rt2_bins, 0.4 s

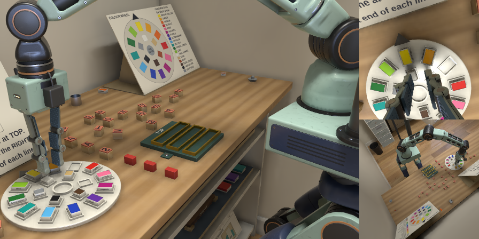R 402 508 59, 0 0 -100, 17 -98 0, 24. Base. Camera -229 817 435, 61 -69 -40, -75 -66 0

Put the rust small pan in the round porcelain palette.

0 144 54 137 128 128 100 197 128 128 128
